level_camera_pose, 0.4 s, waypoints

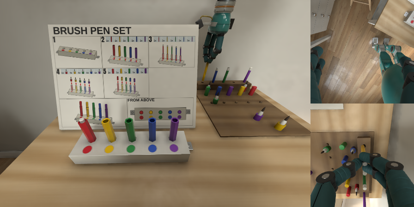R 224 130 486, -1 100 0, -6 0 100, 0, tips 0 -8 145, 12 3 146, -12 7 147. L -410 -141 -45, 0 100 0, 91 -1 41, 126, tips 0 75 145, 12 -74 147, -12 -74 147. Base. Head -24 37. Camera 277, 0 60 80, 100 0 0
R556533372499600500494500600000t500500500i500500500m500500500 L397465239500600500591499541126t500500500i500500500m500500500 B500500500 E500500

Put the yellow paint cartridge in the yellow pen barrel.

R551518356499600500494500600000t500502500i500499500m500497499
